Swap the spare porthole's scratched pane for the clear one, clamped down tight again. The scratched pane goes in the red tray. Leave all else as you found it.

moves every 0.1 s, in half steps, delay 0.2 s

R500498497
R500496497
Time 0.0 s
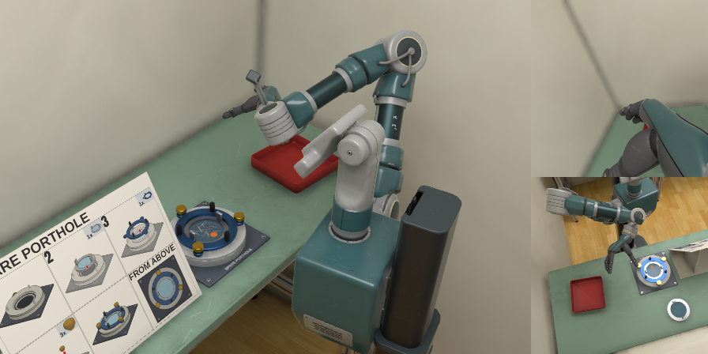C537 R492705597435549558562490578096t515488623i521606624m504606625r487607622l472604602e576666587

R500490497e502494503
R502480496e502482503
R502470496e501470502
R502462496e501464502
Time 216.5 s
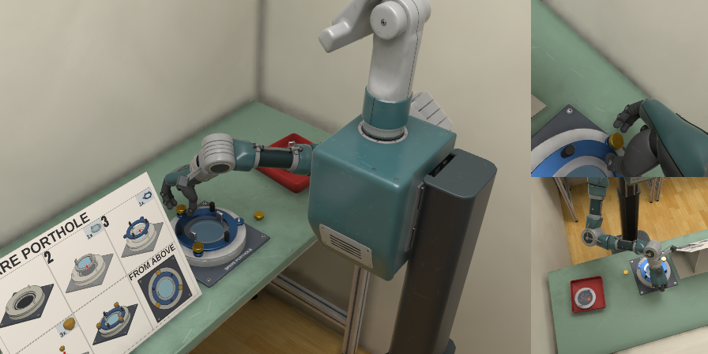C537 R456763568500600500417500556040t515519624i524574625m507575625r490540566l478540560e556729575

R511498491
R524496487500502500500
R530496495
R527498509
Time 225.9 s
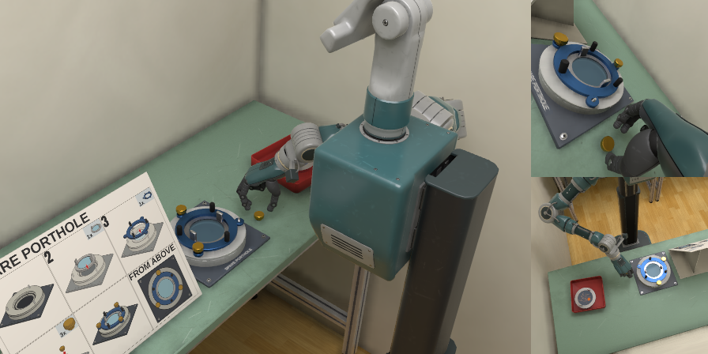C537 R503770578500600500402500518040t515520624i523574626m506575625r490540566l478540560e608708586

R500520497
R500514497
R500508497
hold
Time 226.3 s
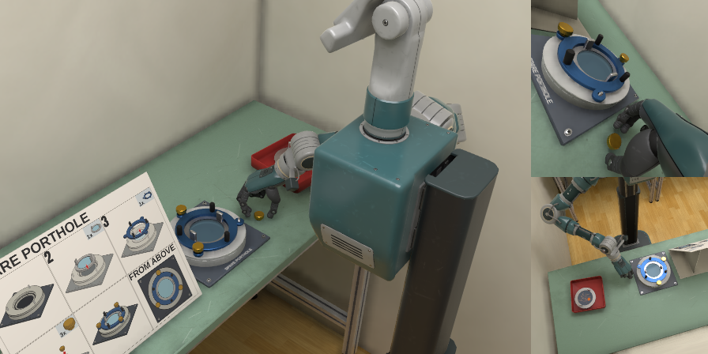C537 R503774578500600501402500518040t515520624i523574626m506575625r490540566l478540560e608710585

hold
hold
Rt500505500i500494500m501495500
hold
Ri500494500m500495500
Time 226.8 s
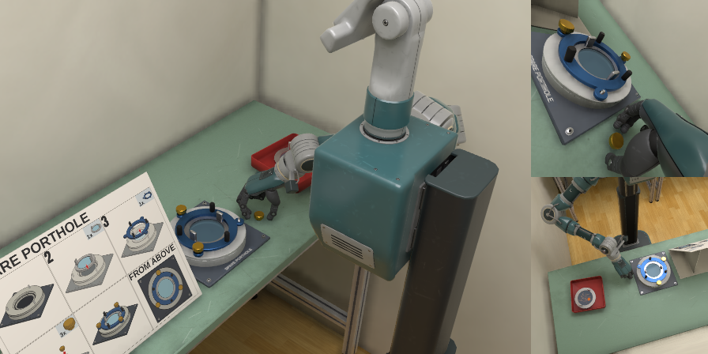C537 R503775578500600501402500518038t515521624i523573626m506573625r490540566l478540560e608711585

Rt500503501i500494500m500495500
Rt500503501i500494500m500495500
Rt500504500i500493500m500495500
Rt500506500i500493500m500495500
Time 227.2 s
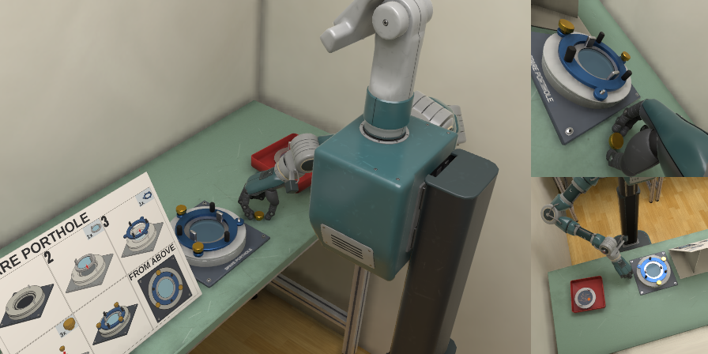C537 R503775578500600501402500518026t515525625i523565626m506567625r490540566l478540560e608710585

Rt500502499i500499499m500495500
Rm500494500
Rt500508498i499493498m500498499r500500499
Rt501513497i499491498m500497498r500500497l501500498
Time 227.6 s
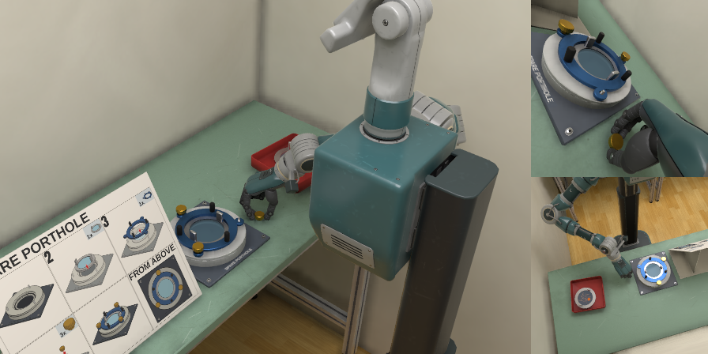C537 R503775578500600501402500518021t515526625i524562626m507562626r490540566l478540560e608710585

Rt501514497
R500490497m499496498r500500497l501500497
R500476497500498500500r500500497
R499456499500494500500r500500497l501500498
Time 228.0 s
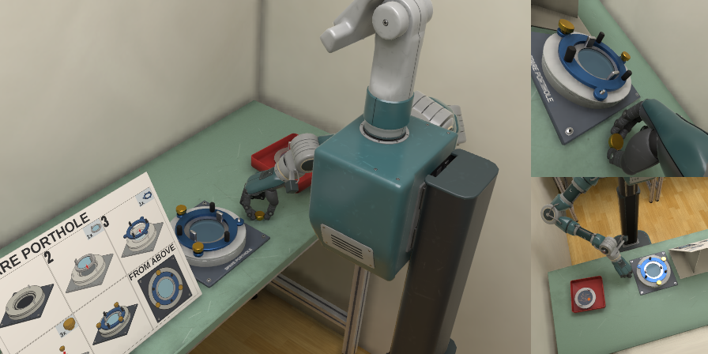C537 R503775578500600501402500518019t515527625i524561626m507562626r490540564l479540558e608710585

R500438497500490500500m500496498r500500497l500500498
R500424494500482500500
R496414490500472500500r500501497l500500498
R490426485501458499500
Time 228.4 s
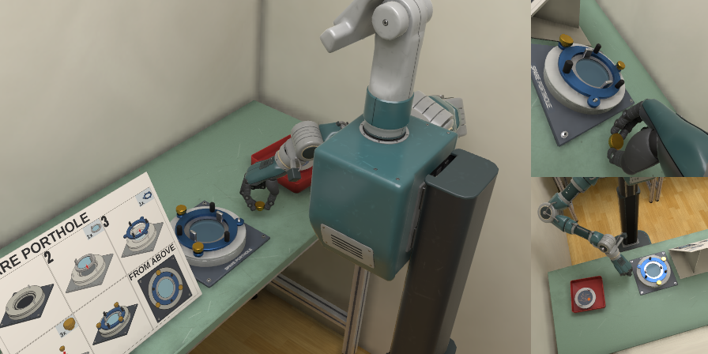C537 R503765578500600501401500513019t515527625i524561626m506561625r490540560l479540555e608706587

R485456478500444497500t502514497i499492498r500501497l500501498
R480482472499434499500t502515496i498491497m500495498l500501498
R478494471499430499500t502516496i498490497r500501498
R480498472500428500500t502517496i498489497m500494498l500501499
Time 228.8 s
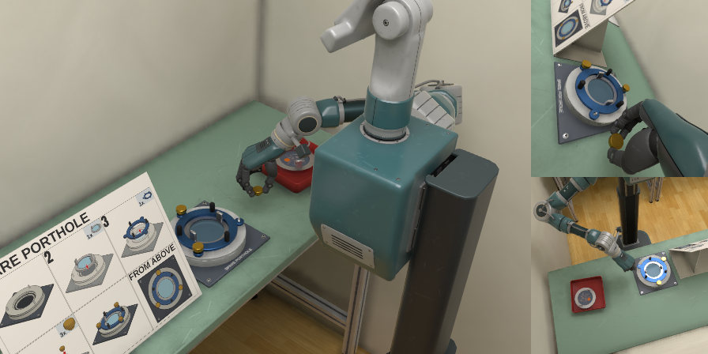C537 R501753575500600501402501480019t515528625i525561626m506562625r490541557l478540553e606699592

R480500472500428500500r499502499
R478500471500430500500
R480498469500430500500t503516495m500494497
R480500469501430499500
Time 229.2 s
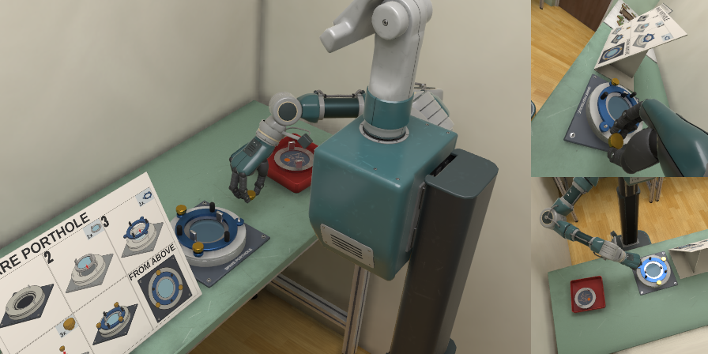C537 R496753569500600501428500431018t515528625i525561626m506562625r490543556l478542551e592704594

R480504472501430499500
R483514475501440499500
R487524482500456500500
R494530489500474500500
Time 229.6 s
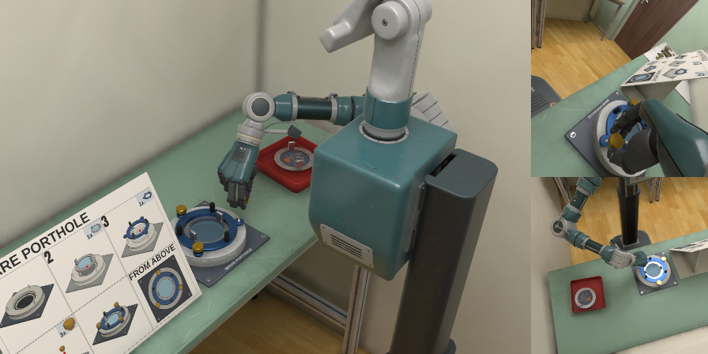C537 R492754564500600501468501405018t515528625i525561626m507561625r490543556l478542551e577709593

R498528493t502512497i498491497m500496499
R501520496
hold
hold
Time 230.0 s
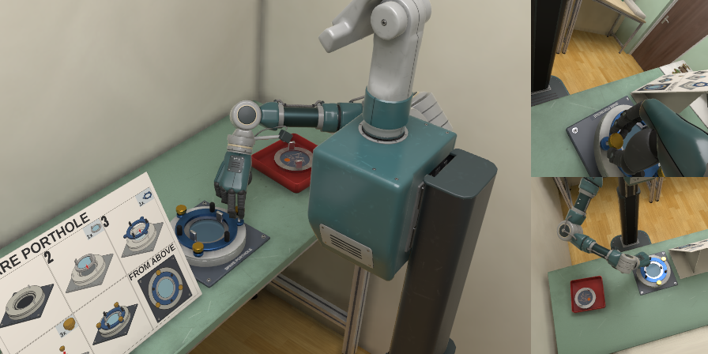C537 R491759563500600500479500402019t515528625i525561626m507562625r490543556l478542551e573711592

hold
R497504497500500500500
R497510497
R498512496
R501510496
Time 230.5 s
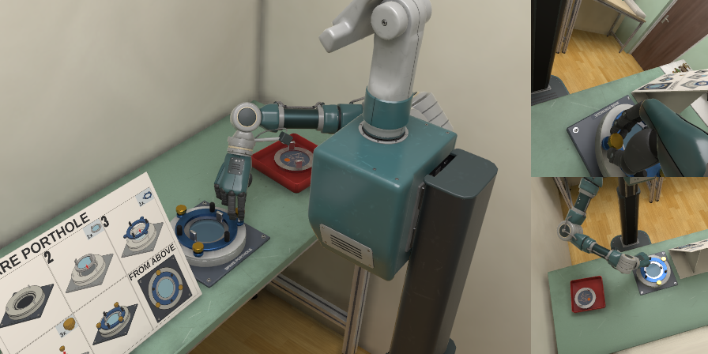C537 R491761563500600500479500402019t515528625i525561626m507562625r490543556l478542551e573712592

R501508496
R501508499500504500500t503514497
R501508499500526500500t503515496i498491497m499496498
R501508499500554500500t503517496i498490497m499495498e548496502
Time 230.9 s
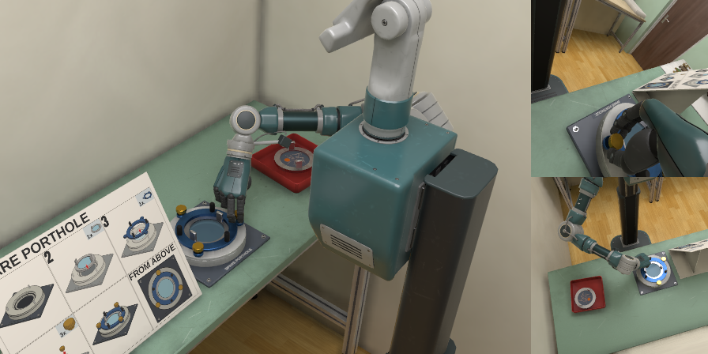C537 R491762563500600500479500402019t515527625i525560626m507561625r490543556l478542551e573712591

R504508498500580500500
R504506498500594500500t503517495
R503506497500598500500
R501506496500596500500
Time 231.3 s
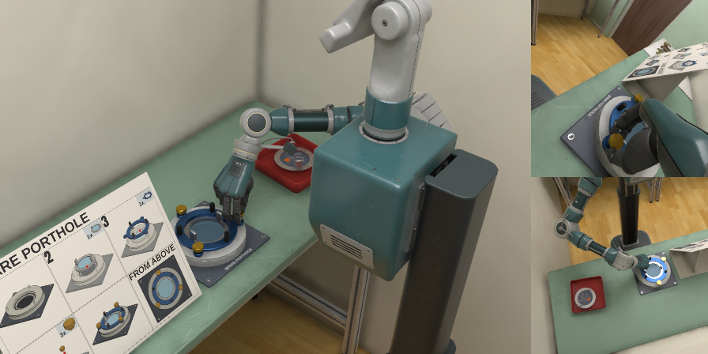C537 R491762563500600501441500419018t515527625i525560626m506561625r490543556l478542551e585711592

R501506496499596501500
R501504496500596503500i497489496
R501502496500598503500
R501502496500600500500e499570446
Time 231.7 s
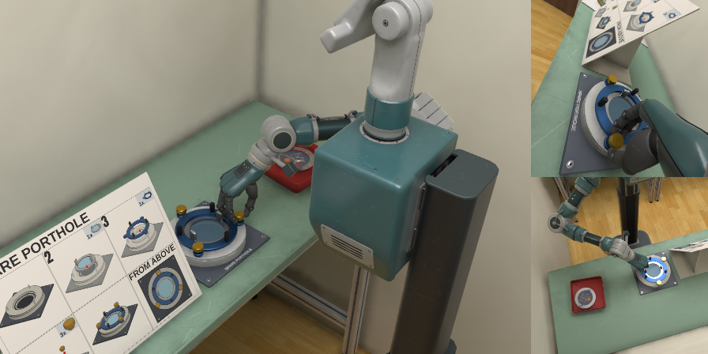C537 R491763563501600500406501466018t515528624i525560626m506561625r490543556l478542551e592712590

R501502496500602500500
R501502496500602500500
R501502496501594501500
R501502496503580500500t505517496
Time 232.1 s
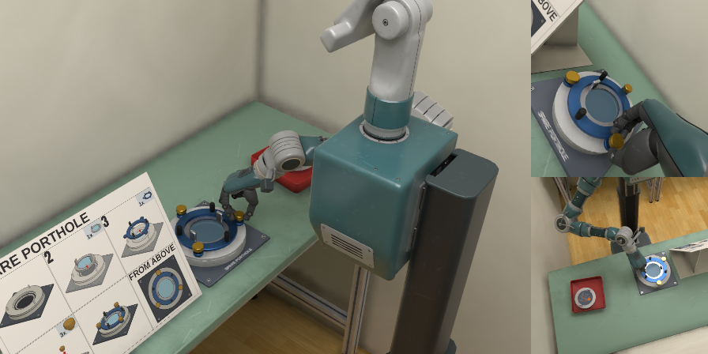C537 R491763563500600500409500541018t514528624i524560626m506561625r490543556l478542551e590728576

R501496496501552499500
R501492496
R501490496
hold
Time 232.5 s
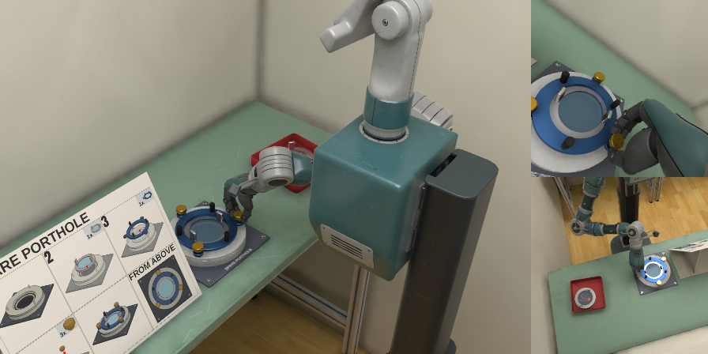C537 R491762563500600500436500577018t515528624i524561626m506562625r490543556l478542551e583737568

hold
Rt503513496i497489496
Rt501506499i499495499m500498499
Rt500499500i501500500m500501500
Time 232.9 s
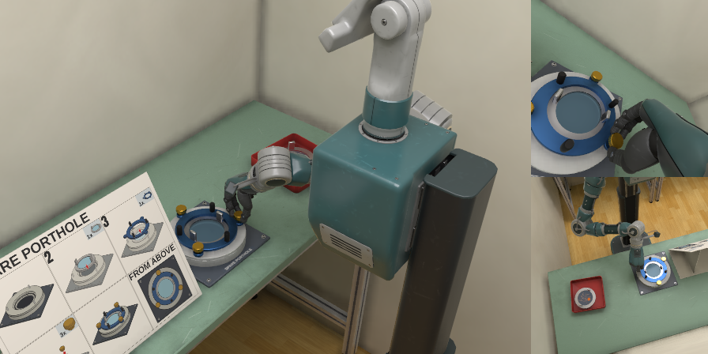C537 R491762563500600500438500578018t515529625i524562626m506562626r490543556l478542551e583737568

Rt500499500i500501500
Rt500498500i500502500m500501500
Rt500498500i499502500m500502500
Rt500496499i500504499m500504499
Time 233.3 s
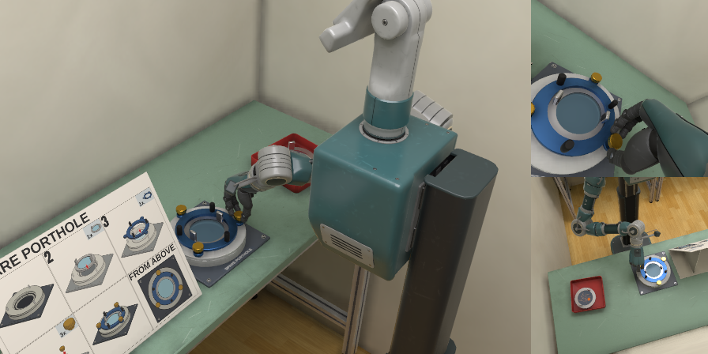C537 R491761562500600500438500578023t515527625i525564627m506564626r490543556l478542551e582737568

Rt500492500i499511499m500510499r500499502l500500503
Rt500493500r500498506l500499504
Rt500496500r500499504l501498506
Rt500499500i500501500r500499506
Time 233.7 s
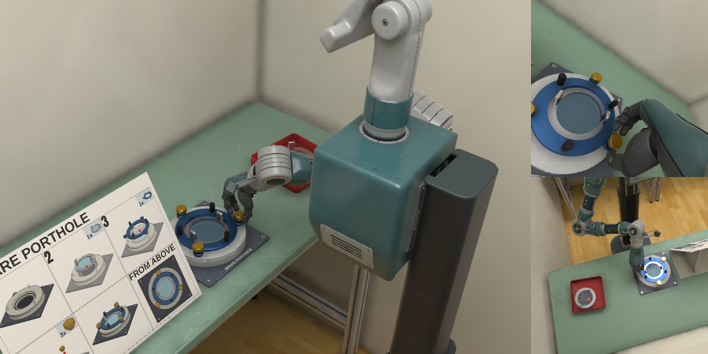C537 R491761562500600500438500578039t515520625i524573626m506573625r490542558l478541554e582737568

Rr500499505l500500502
Rr500498503l500500502
R507502487r500500502
R516504477
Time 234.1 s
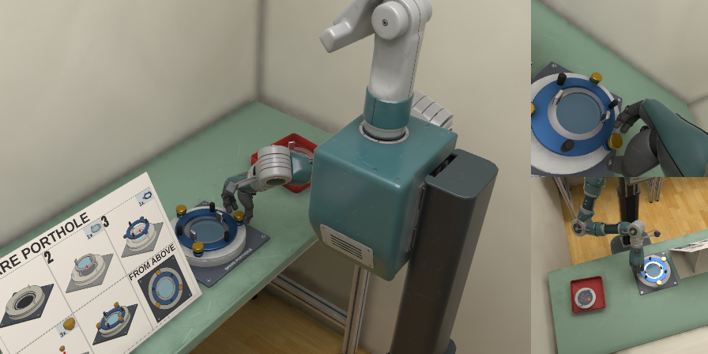C537 R491761563500600500438500578041t515519625i524574626m506575625r490540564l478540558e582737568

R524502481
R527500498e530488509
R530500504i499497499m501497500l501499501e531486513
R531500502i498494499e531488508
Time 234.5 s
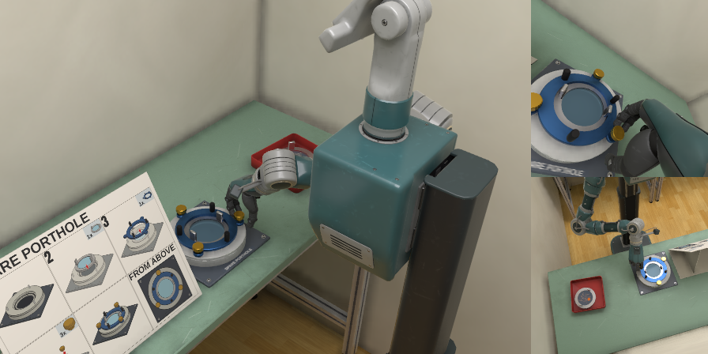C537 R494762560500600500438500578044t515519625i525579626m506576625r490540566l478540559e586737568

R527500492i498491499m500499500e524494501
R519500483i498488499e514498497
R508502472500500500500i499487499e503504494
R498500468i500487498
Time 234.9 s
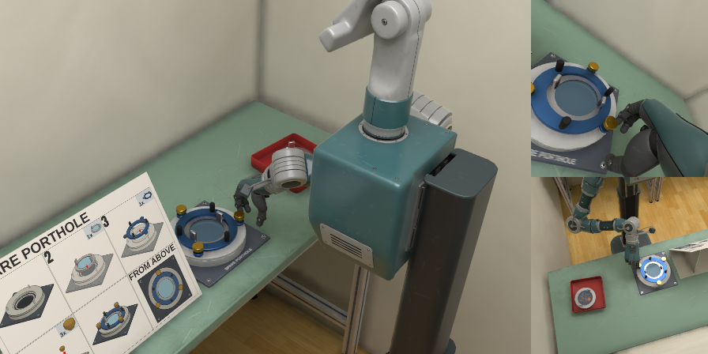C537 R499762561500600501438500579044t515519625i523582626m506574625r490540566l479539560e590735569

R486500465i501490498
R475500465
R471502472i502501501
R468502478i502504501
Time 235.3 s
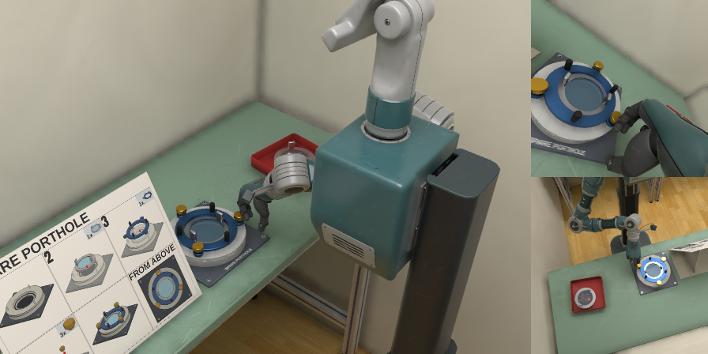C537 R499762555500600501439499579036t515519625i522566623m505573625r490540566l479539560e587738566

R463502484i501506501m503505501
R460504492i500506501m504509503
R469506506m503513504
R480506515m502514504
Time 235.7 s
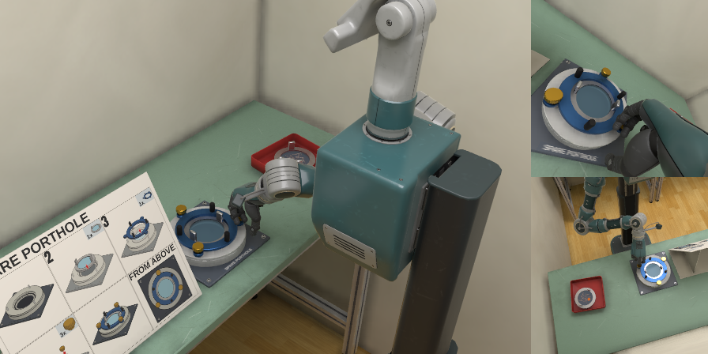C537 R494761552500600501439499579034t515519625i524571625m505565622r490540566l479539560e582740564

R493504524i500501500m501513503
R505500524m500507501
R513498524
R519498521m499499500
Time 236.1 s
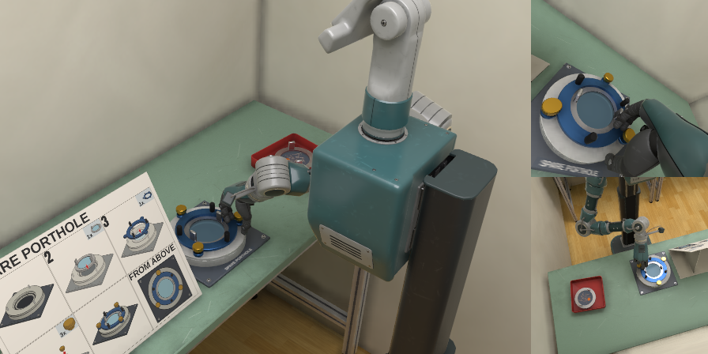C537 R490762556500600501438500578044t515519625i524574625m508581627r490540566l479539560e580739565

R524498518m498496499
R527498515m498495499
R530500509m499495499
R530500501i498494500m500496500
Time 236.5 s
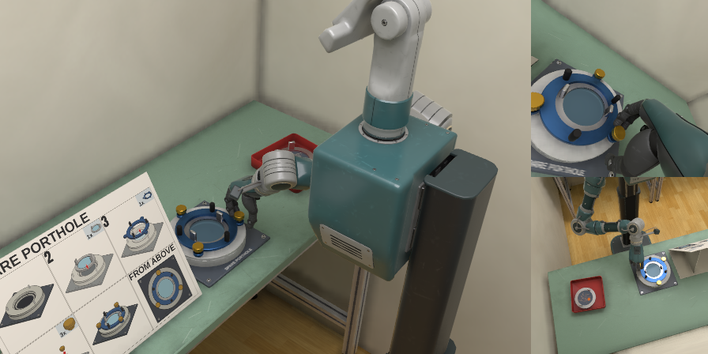C537 R494762561500600500438500578046t515519625i525579626m506579626r490540566l479539560e586737567

R525500491i498491500m500497500
R518500481i498489499e514496503
R509502473i499487499
R498500468i500487498m500500499
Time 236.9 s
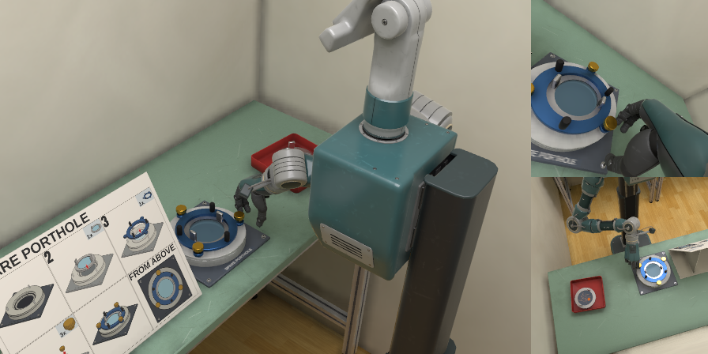C537 R499762561500600501439499579044t515519625i523581626m506575626r490540566l479539560e590736568

R486500465i501490499
R475500462i501495499
R471502472i502501500
R468502478i502504501
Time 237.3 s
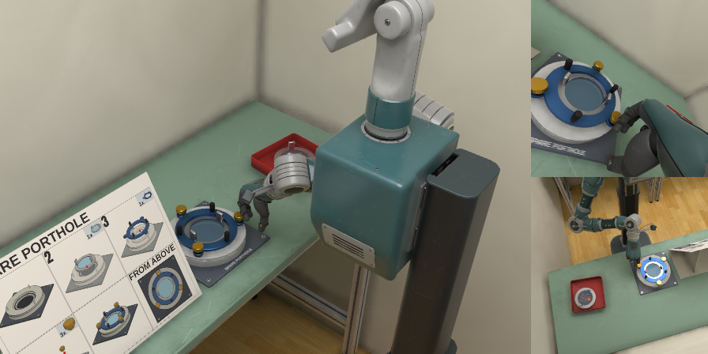C537 R499762556500600501439499579036t515519625i522565624m506574625r490540566l479539560e589737566

R461502482i501506501m503504502
R460504490i500506501m504508503
R468506505m503512504
R480506515i500502500m502513504
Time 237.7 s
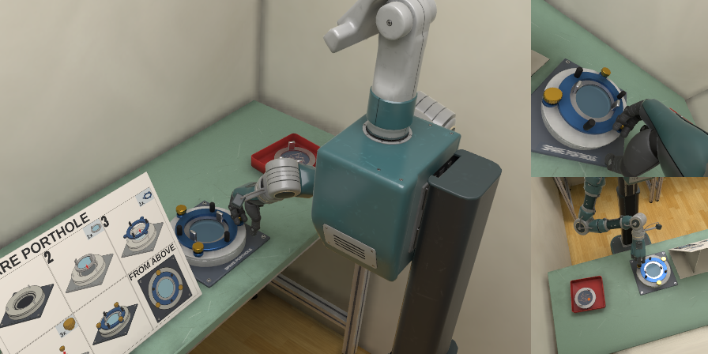C537 R493761552500600501439499579035t515519625i524572625m506566623r490540566l479539560e581740563

R493504524i500501500m501512503
R505500524m500507501
R513500524m499503501
R520500519m499499500
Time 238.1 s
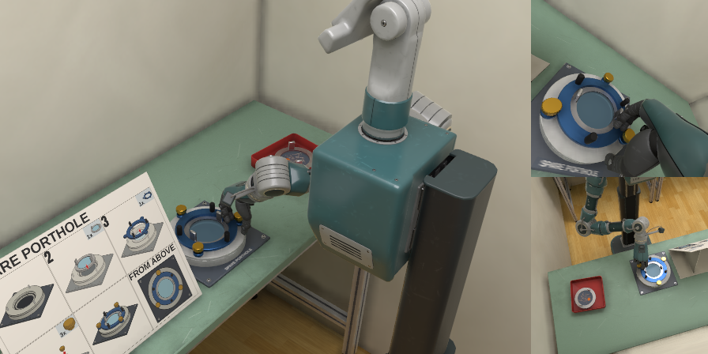C537 R490762555500600500438500578043t515519625i524574625m508579627r490540566l479539560e580740564

R523498517m499496500
R527498515m499495499e533482518
R530500509m499495499
R531500502i498494500m499496499
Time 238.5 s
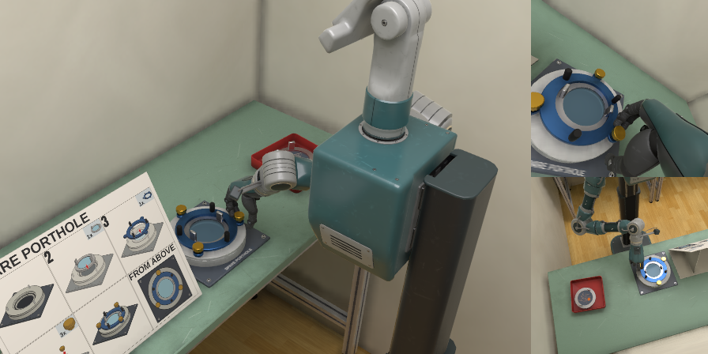C537 R494762560500600500438500578045t515519625i525578626m507580627r490540566l479539560e585738566

R527500490i498491499
R518500481i499489499
R506500473i499489499
R496500466i500489499
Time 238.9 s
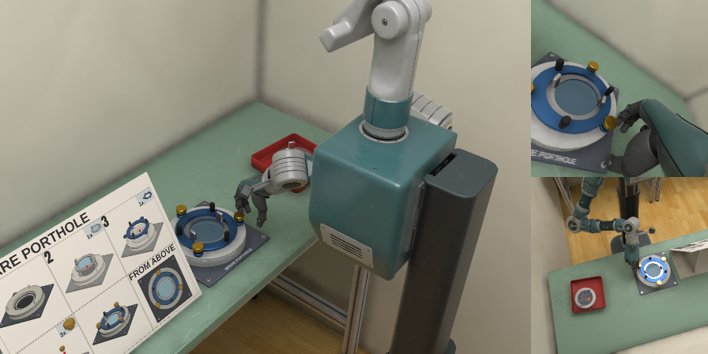C537 R500762561500600501439499579043t515519625i523579626m506575626r490540566l479539560e591735568

R486500465
R476500461i502493499
R468500470i502500500
R467502477i502503500
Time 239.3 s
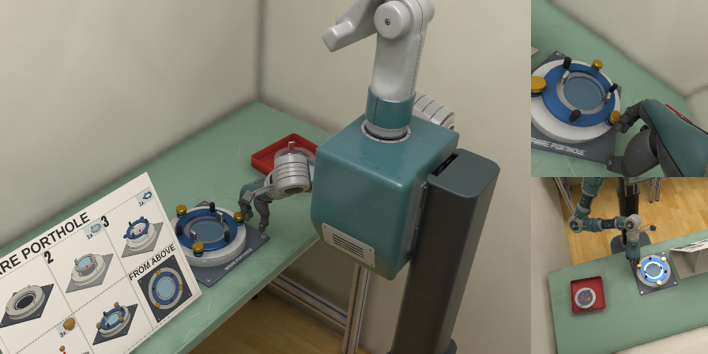C537 R499762556500600501439499579037t515519625i522566624m505574626r490540566l479539560e588738565

R463502484i502504501
R460504490i501505501m503509502
R468506505i500505501m502513503
R479506516m503515503
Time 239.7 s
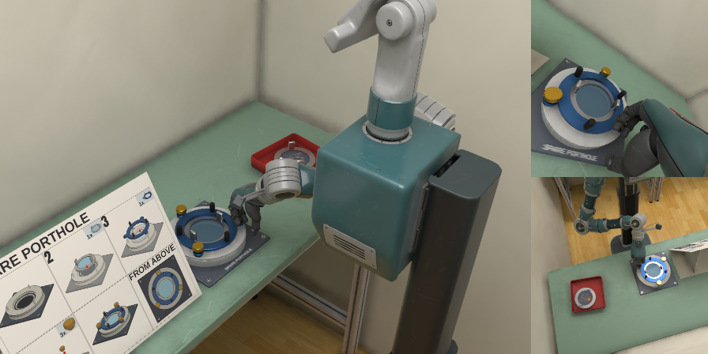C537 R494762552500600501439499579034t515519625i524570625m505564623r490540566l479539560e583740563

R492506523m502514503
R503502525m501510502
R513498524
R519498521m499500501e524484518
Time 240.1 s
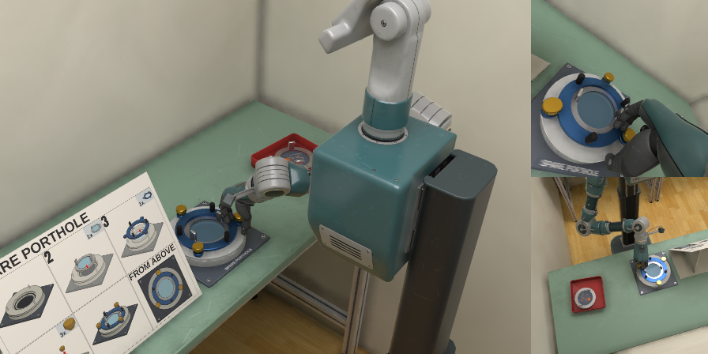C537 R490763556500600500438500578044t515519625i524574626m509581626r490540566l479539560e581740564

R508500521m499497500
R491500524m499495499
R488500519m499494499
Rm499495499
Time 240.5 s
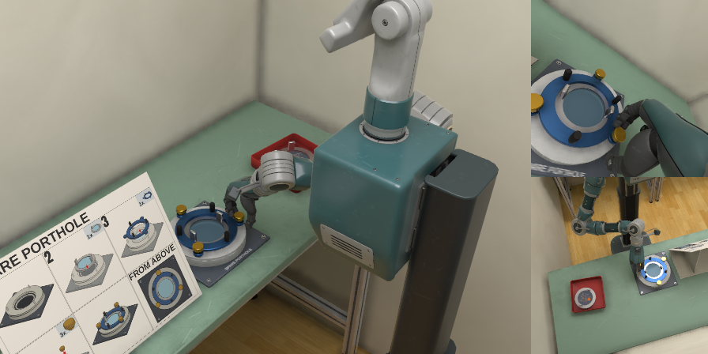C537 R492763561500600500438500578044t515519625i524575626m508580627r490540566l479539560e584738567

hold
hold
hold
R510500484
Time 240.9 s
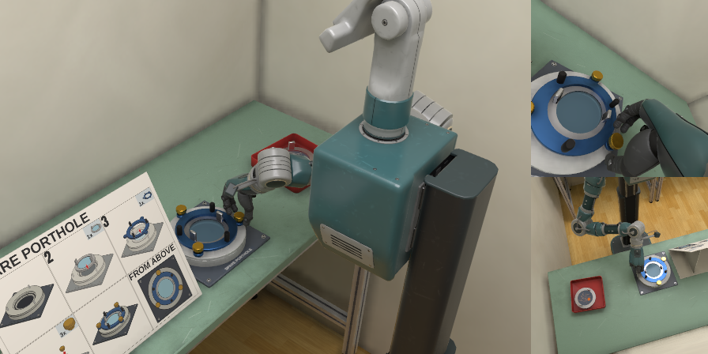C537 R491763563500600500438500579041t515519625i524574626m506575625r490540566l479539560e583737567

R519498477500502500500
R527498484
R528498499
R531500505i499496499m500497499
